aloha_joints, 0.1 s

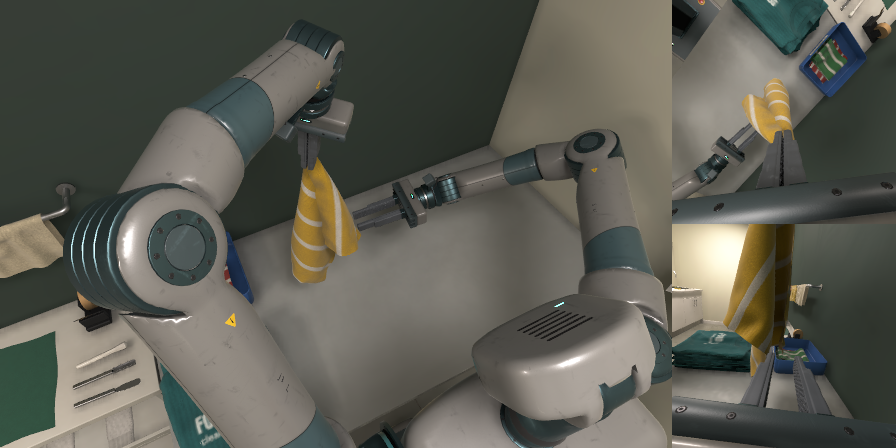R joints 97 43 -130 96 -142 -39 41, 640 -67 261, 14 98 -15, 99 -14 0, 30. L joints 153 13 -130 89 -41 73 11, 589 72 583, 26 0 -96, 62 77 17, 2. Torso joints 784. Base. Camera 47 241 1119, 56 -23 -79, -42 -91 -4
[2.673, 0.235, -2.265, 1.560, -0.718, 1.278, 0.197, 0.01, 1.689, 0.746, -2.266, 1.679, -2.476, -0.676, 0.717, 0.23, 0.784, 0.000, 0.000, 0.000]

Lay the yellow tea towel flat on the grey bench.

[2.675, 0.235, -2.264, 1.561, -0.718, 1.278, 0.199, 0.00, 1.685, 0.659, -2.278, 1.601, -2.499, -0.736, 0.759, 0.23, 0.784, 0.000, 0.000, 0.000]
